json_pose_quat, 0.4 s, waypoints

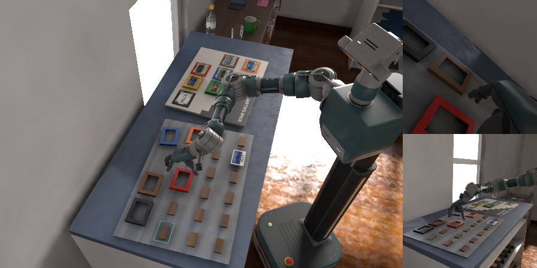R 609 -161 65, -1 -1 -100, 84 -54 -1, 96, tips 15 -9 124, 24 103 125, 6 103 125, -10 40 66, -21 39 60. Base. Camera 792 577 1144, -22 -62 -75, -95 32 1
{"arm": {"position": [0.609, -0.161, 0.065], "rotation": [0.000, -0.877, -0.481, 0.008], "gripper": 0.096, "thumb": [0.015, -0.009, 0.124], "index": [0.024, 0.103, 0.125], "middle": [0.006, 0.103, 0.125], "ring": [-0.010, 0.040, 0.066], "little": [-0.021, 0.039, 0.060]}, "base": [0.000, 0.000, 0.000]}

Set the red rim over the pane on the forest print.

{"arm": {"position": [0.613, -0.151, 0.050], "rotation": [0.000, -0.876, -0.481, 0.006], "middle": [0.006, 0.104, 0.125], "little": [-0.021, 0.039, 0.059]}}
